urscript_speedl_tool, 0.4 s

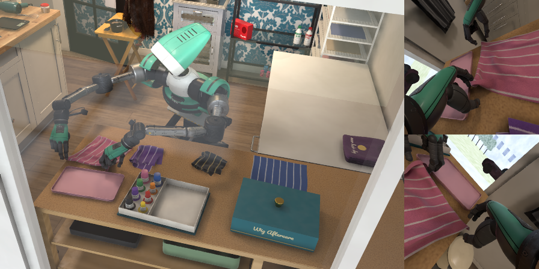R -541 1161 1382, 1 99 -14, 13 -14 -98, 41, tips 15 19 124, 24 74 126, 6 74 125, -10 40 65, -21 39 59. L -319 1161 1323, -9 100 -1, 97 9 24, 40, tips 15 -19 124, 24 -75 125, 6 -73 125, -10 -40 64, -22 -39 58. Base. Camera 1993, 4 59 81, 100 -7 0

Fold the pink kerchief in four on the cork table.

speedl(in_tool([0.000, 0.002, -0.019, -0.04, 0.00, 0.03]), a=5) # right
rq_move(147) # right
set_thumb([0.000, 0.000, 0.000]) # right
set_index([0.000, 0.000, 0.000]) # right
set_middle([0.000, 0.000, 0.000]) # right
set_ring([0.000, 0.000, 0.000]) # right
set_little([0.000, 0.000, 0.000]) # right
speedl(in_tool([0.002, -0.002, -0.023, 0.00, 0.00, 0.00]), a=5) # left
rq_move(149) # left
set_thumb([0.000, -0.003, 0.000]) # left
set_index([0.000, 0.000, 0.000]) # left
set_middle([0.000, 0.000, 0.000]) # left
set_ring([0.000, 0.000, 0.004]) # left
set_little([0.000, 0.000, 0.000]) # left
set_base([0.000, 0.000, 0.000])
